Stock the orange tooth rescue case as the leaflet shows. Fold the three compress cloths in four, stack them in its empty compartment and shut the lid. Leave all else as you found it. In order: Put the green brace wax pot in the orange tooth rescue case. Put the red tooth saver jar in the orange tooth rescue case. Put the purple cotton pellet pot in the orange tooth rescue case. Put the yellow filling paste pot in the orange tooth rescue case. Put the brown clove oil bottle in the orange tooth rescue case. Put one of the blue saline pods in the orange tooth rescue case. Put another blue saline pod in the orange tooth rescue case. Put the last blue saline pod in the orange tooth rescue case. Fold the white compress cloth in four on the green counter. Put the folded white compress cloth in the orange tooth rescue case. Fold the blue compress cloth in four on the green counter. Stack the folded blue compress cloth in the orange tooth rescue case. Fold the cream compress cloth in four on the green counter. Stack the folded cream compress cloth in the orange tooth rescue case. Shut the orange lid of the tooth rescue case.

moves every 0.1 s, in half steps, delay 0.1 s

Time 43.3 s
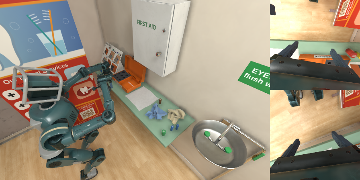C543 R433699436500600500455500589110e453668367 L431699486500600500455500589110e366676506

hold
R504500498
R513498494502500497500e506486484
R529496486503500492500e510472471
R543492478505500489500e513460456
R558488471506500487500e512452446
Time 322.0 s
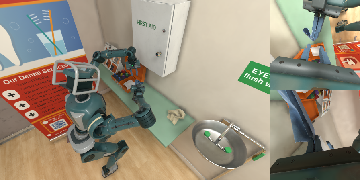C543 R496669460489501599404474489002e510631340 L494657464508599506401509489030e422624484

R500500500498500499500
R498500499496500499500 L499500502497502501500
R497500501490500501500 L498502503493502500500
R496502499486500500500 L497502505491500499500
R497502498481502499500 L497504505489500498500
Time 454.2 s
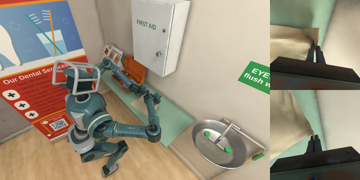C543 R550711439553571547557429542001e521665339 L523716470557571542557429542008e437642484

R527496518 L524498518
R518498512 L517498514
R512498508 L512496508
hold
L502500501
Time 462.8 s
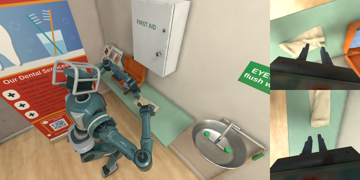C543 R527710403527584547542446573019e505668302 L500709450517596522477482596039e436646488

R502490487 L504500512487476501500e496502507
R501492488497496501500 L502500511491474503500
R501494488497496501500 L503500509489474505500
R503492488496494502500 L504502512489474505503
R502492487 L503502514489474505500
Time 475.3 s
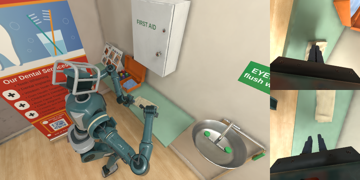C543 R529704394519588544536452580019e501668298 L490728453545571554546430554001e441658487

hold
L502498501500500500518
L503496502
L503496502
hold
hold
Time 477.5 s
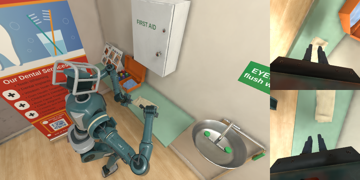C543 R529704394519588544536452580019e501669298 L485720446539580546533441574019e439658489

L501478498479480498503
L502482501481480499500
L502486501483478501500
L505486503484478499500
L507488504484478499504
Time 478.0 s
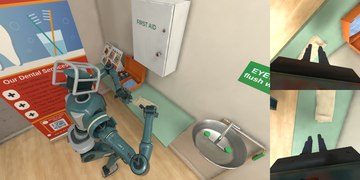C543 R529704394519588544536452580019e501669298 L485715446531587538517455588022e436659493

L508488506483476501500
L510488507484476502503
L513488509484476502500e494496506
L515488510484478502500e493496507
L515488510486478500500e494504508
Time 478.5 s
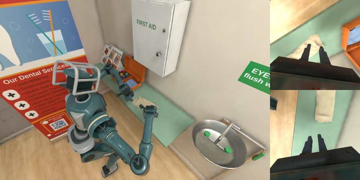C543 R529704394519588544536452580019e501669298 L488712448523592531497469595029e435659495

L513492509484476499505e494506508
L515494510483476501500e496508507
L515494510484478502500
L513498509484478502500
L513500509486476500503
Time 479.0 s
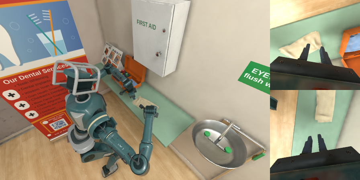C543 R529704394519588544536453580019e501669298 L491710450518596522479482596034e434661496

L513500509489474502500
L513500509489474505500
L512502508489474505500
L512502511491474503504
L512502511491474503500
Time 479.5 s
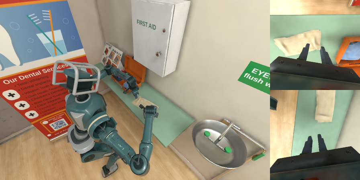C543 R529704394519588544536452580019e501669298 L495710453510598514455492589041e435664496

L512502511491474503500
L512504511491474503500
L513506509491476503503
L513506509489474505500
L513506509489474505500
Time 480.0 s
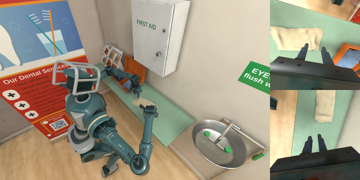C543 R529704394519588544536452580019e501669298 L498711456504600507435497576044e436666495

L511506509491478503500
L511506509493480503500
L507506507496486502500
L505504503497492501500
hold
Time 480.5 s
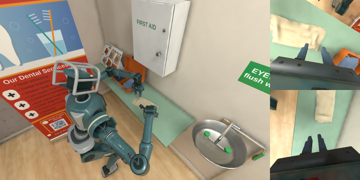C543 R529704394519588544536452580019e501669298 L501713458500600501423500564044e436668495

hold
L500500500500500500500
hold
L500502500
L498506499
L499510497
L499520497500502500500
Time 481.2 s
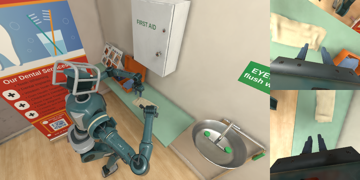C543 R529704394519588544536452580019e501669298 L501714458500600500422500563044e436669495

L498530496e498510503
L494538494500504500500e498510503
L494540494500504500500e498518503
L494542494499504502500e501522503
L496542495499504502500
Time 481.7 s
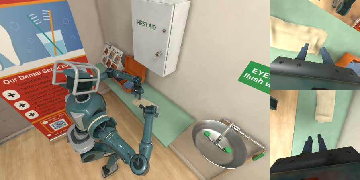C543 R529704394519588544536453580019e501669298 L500722457500600500424500565044e436673495

L494542494500504500500
L497534493500504500500
L498524496
L498514499
L498506499
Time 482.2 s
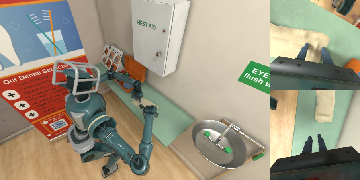C543 R529704394519588544536452580019e501669298 L499731455500600500426500567044e436677495

hold
hold
L500502500
L500504500
L500506500
L500506500
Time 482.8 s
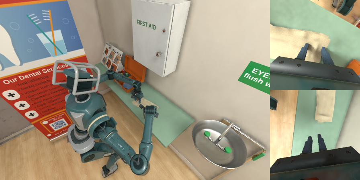C543 R529704394519588544536452580019e501669298 L499732455500600500426500567044e436677495

L500506500
L500506500
L500508500
hold
L500506500500500500495
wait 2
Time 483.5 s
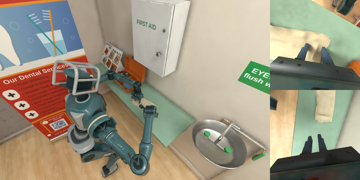C543 R529704394519588544536452580019e501669298 L499733455500600500426499567040e436678495

hold
hold
hold
L500506500498500499493
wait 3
L500504500500500500493
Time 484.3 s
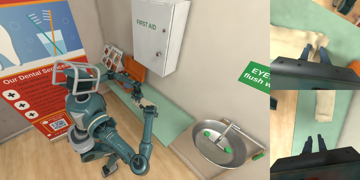C543 R529704394519588544536452580019e501669298 L499733455500600500426500567033e436678495

hold
L501506498
hold
L500506500499500502493
hold
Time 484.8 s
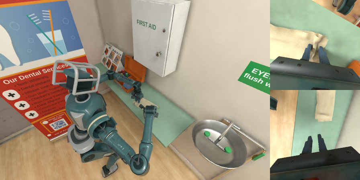C543 R529704394519588544536452580019e501669298 L499733455500600500426500567022e436678495

hold
hold
L500506500498500499494
hold
hold
hold
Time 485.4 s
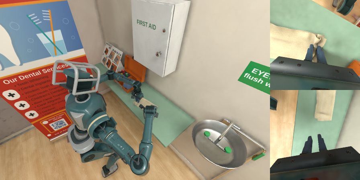C543 R529704394519588544536452580019e501669298 L499733455500600500426500567013e436678495

L498506499500502500493
L498506499500502500493
L500506500500500500500
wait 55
L501504498
L501500498
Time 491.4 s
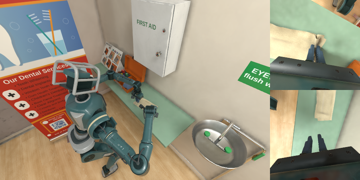C543 R529704394519588544536452580019e501669298 L499733455500600500426500567008e436678495

L501492498
L504482498
L504476498
L504476498
L504476498
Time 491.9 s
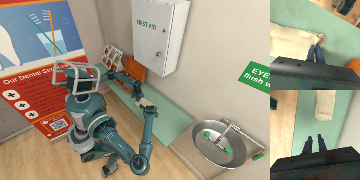C543 R529704394519588544536452580019e501669298 L499729455500600500426500567008e436676495

L504476498
L502482497
L501490498
hold
hold
